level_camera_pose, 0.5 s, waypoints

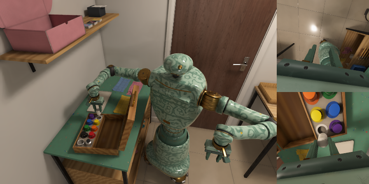R -330 846 904, 0 100 2, -99 0 13, 31. L 375 803 468, 0 100 0, -96 0 28, 41. Base. Camera 1750, -1 60 80, 100 2 0
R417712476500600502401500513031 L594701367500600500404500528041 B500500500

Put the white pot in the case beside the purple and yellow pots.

R418717472500600502401500513001 L594701367500600502404500528041 B500500501
